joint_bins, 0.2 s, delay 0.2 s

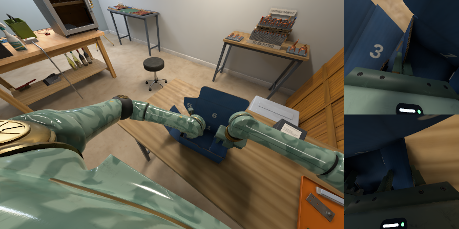R joints 71 24 -91 97 87 -96 109, 454 -76 62, 14 1 -99, -6 -100 -1, 47. L joints 60 24 -89 98 60 -100 126, 473 102 18, 42 13 -90, 27 -96 -1, 3. Torso joints 361. Base. Camera 123 34 592, 56 29 -78, 46 -89 0

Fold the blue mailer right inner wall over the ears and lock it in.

127 125 124 122 127 124 130 77 128 128 128 128 128 128 128 12 128 128 128 128
